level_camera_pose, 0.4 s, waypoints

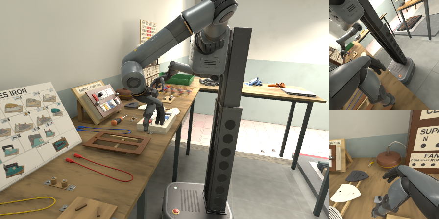R -41 354 1663, -15 75 -64, -92 13 37, 84, tips 17 -3 124, 28 98 125, 6 97 125, -13 40 66. L -27 305 775, 0 100 0, -53 0 -85, 72, tips 17 -2 124, 28 -91 125, 6 -91 125, -13 -41 66. Base. Camera 463, 2 30 95, 100 -6 0
R490589666485575436408513537084t500500500i500500500m500500500r500500500 L493576444500600500447500415072t500500500i500500500m500500500r500500500 B500500500

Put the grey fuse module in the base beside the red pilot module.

R489590664515588455402509485076t500503500i499495500m500495500 L493576444500600500447500415073
